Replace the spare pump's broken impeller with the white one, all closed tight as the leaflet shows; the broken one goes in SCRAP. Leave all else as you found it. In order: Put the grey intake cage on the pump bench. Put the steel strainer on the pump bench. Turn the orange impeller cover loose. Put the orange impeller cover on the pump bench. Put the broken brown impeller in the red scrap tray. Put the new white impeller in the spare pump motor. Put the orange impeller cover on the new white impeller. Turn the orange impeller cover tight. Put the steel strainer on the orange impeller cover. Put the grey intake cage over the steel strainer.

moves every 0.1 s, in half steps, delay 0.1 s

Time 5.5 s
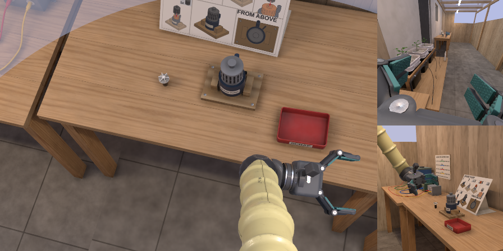C568 R578798330598517489485526405112e519693263

hold
R491504511500498500500e516502508
R478508529499496502500e542508516
R465514549497486505500e580514518
R454522568496470510482e622520516
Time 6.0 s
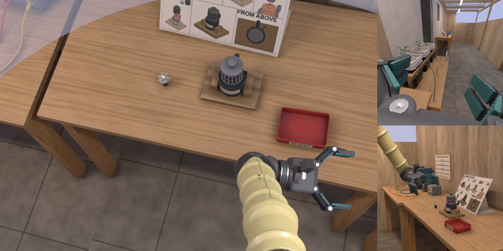C568 R575800334598518492488525404112e523694264

R449522576494458513500e616522510
R446522577492452516500e574516501
R442522579491448515500e547510496
R439522580489446514500e542510497
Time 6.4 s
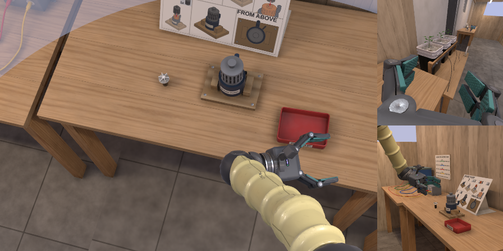C568 R563805350594529521515520403094e544698267

R442524579487446513500e546512498
R443524578487446513500e550514498
R441522577485444512500e552518499
R441522577485444509500e556520504
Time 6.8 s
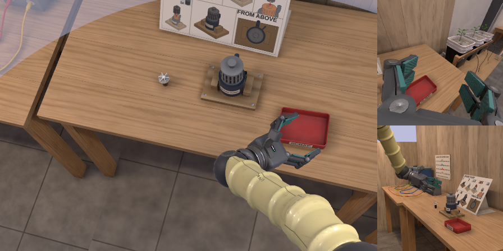C568 R551810367576541550550514414094e553701267

R441522577485446509500e556524508
R444522576483446508500e557528511
R442522575482444506500e554530515
R441522574484444504500e549532520
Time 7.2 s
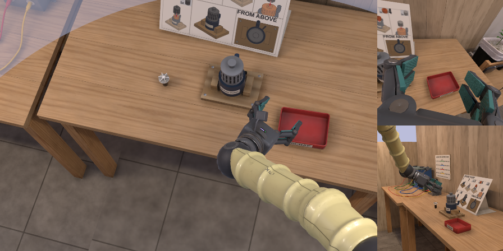C568 R538815384550552569578507438094e563705270

R442522572484444504500
R443522573483444501500
R443522573484444500500e516526535
R441524574484446500500e500524542
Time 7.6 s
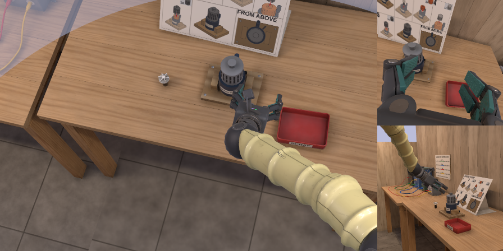C568 R526820400520563575596502473094e570711276

R441522574487456499500e479518550
R443520573491468499500e463516560
R451516561496482500500e465516554
R464514544498492499500
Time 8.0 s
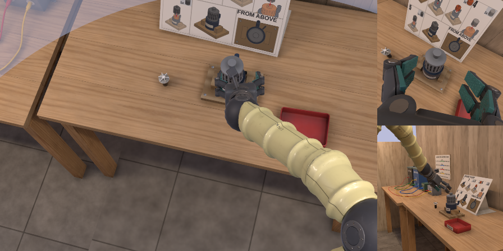C568 R513824416500569572600500501094e565715287

R481508524
hold
R497498501502500501500
hold
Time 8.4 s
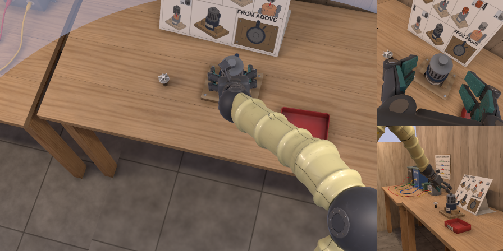C568 R510826420499570572600500502094e561717293

hold
R501512510
R503530525
R504546540
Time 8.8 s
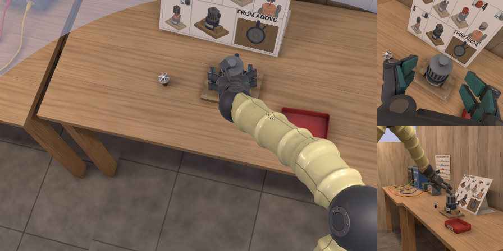C568 R510827421498569572600500503094e561718294

R502554546e505544553
R502556546e509550555
R502556546e505552553
R502548539e502544543
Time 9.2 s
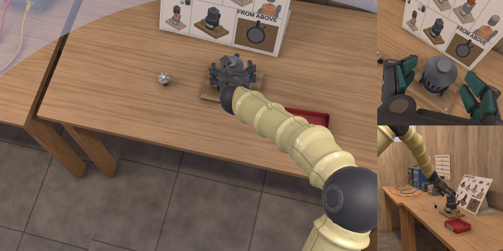C568 R510839431498570572600500503094e561727305

R499534528e502532532
R498518515
hold
hold
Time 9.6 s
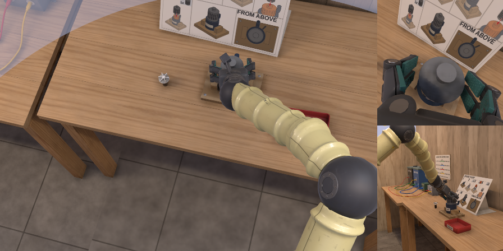C568 R510846437498570572600500503094e561734312

R501498498500500500464
hold
hold
hold
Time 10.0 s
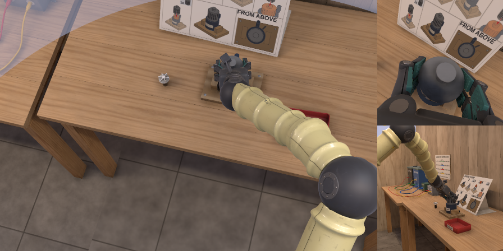C568 R510846437498570572600500502068e561734312

hold
R499494502
R499484502
R500464500
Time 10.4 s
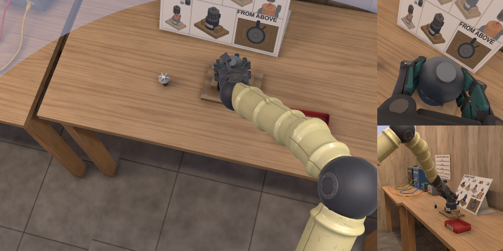C568 R510845437498570572600500503067e561734312

R500446500e482466475
R498432499e482460468
R498422499e484460465
R493432484e491462462
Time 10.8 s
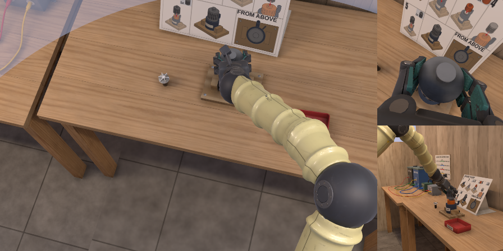C568 R510833437498569572600500503067e558727307

R484452462500498500500e496464460
R473486441e494468464
R463522423500496500500e498478473
R460552417e515498488
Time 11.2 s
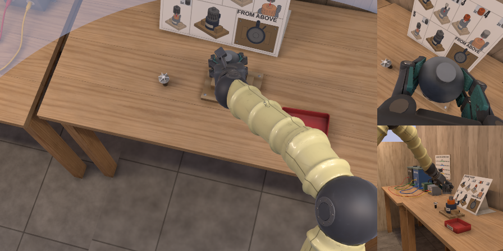C568 R506826427497569572600500504067e556719298

R465566420500496500500e535518505
R468578426e544536520
R468586434497496501500e547550531
R471592440497496501500
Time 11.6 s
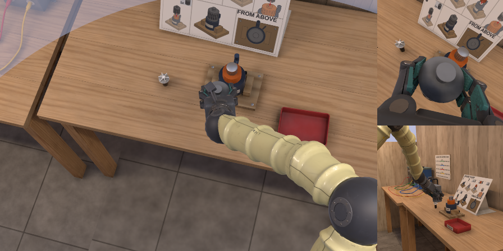C568 R498840410496569572600500506067e562722299

R476594448500496500500
R482592461
R489584477
R495564490e518554537
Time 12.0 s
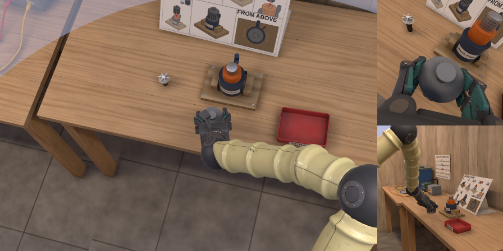C568 R494860400494569572600500509067e570736308

R498540496e514538523
R499520497
hold
hold
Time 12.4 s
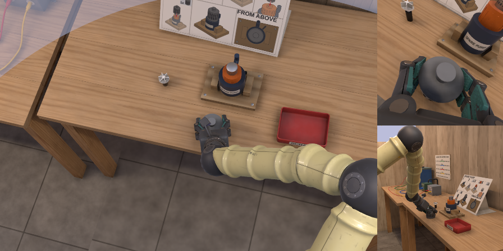C568 R494868399494569572600500508067e573745314

hold
R500500500
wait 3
R500500500500500500521
hold
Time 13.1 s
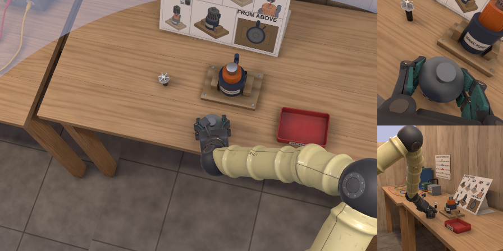C568 R493868399494569572600500509068e573745314

hold
hold
R498498499
R501484487
R503464469
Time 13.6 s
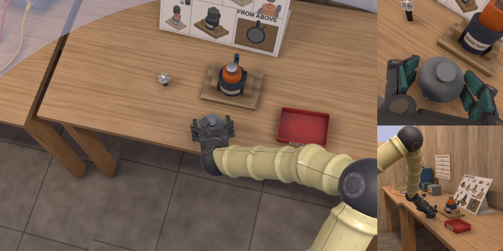C568 R493868399494569572600500509089e573745314

R505442454
R505426447500500500467
R508412453e500422420
R514404466498502499500e493420411
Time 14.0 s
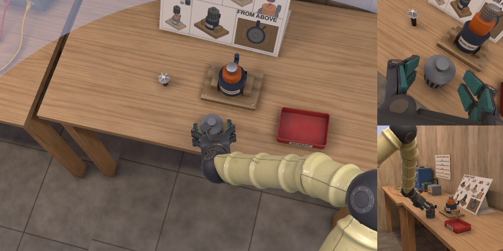C568 R495856390494569572600500508087e574734303

R523412505498504499500e483430424
R528426546
R532448583500502500500
R531466599500504500500
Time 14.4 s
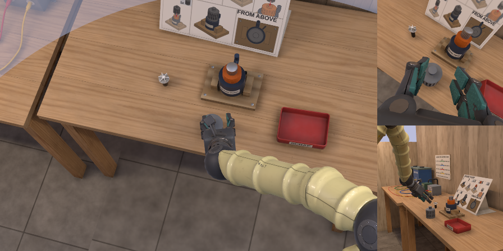C568 R499838390495569572600500507056e571720288

R530480605500504500500e465502530
R528486608500504500500e469510540
R530488605e465512542
R527486598e465512537
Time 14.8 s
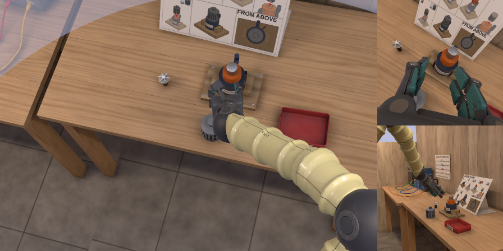C568 R506833412497570572600500504056e563719293

R520482575503502499500e475512529
R516484550e485508517
R509488524e495504509
R502496508
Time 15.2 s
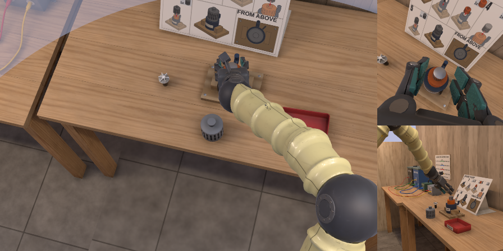C568 R510829429498569572600500503056e556721299

hold
hold
R500512512
R499524525
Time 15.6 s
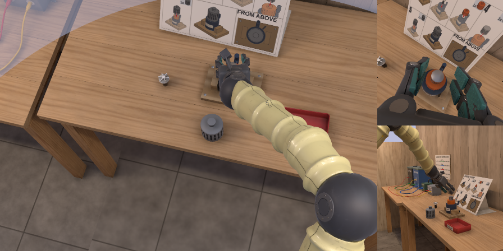C568 R510829430498569572600500503056e556721300

R498540529
R500544523
R501536510
R499524502500500500500
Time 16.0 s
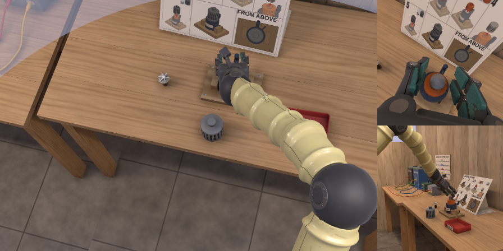C568 R510836436498569572600500503056e556726307

R498514499
hold
hold
R501498498500500500467
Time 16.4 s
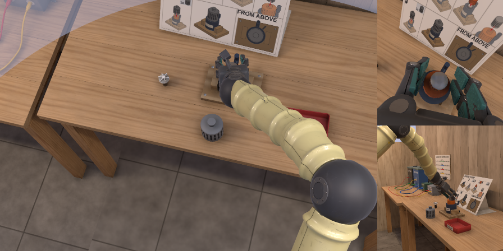C568 R510840436498569572600500503056e556728308

hold
hold
hold
hold
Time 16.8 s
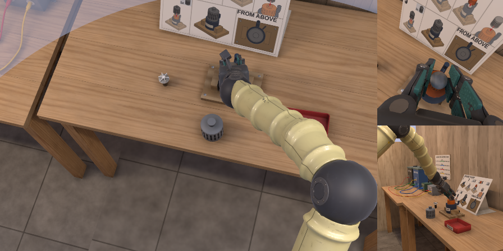C568 R510840436498569572600500503032e556728308

hold
R498496499e503502499
R498476499e497488489
R500458496
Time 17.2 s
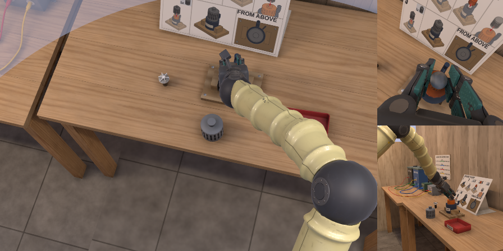C568 R510839436498569572600500503032e557728308

R507454476
R515468456500502500500
R524498435e536482456
R528530419498502499500e560500464
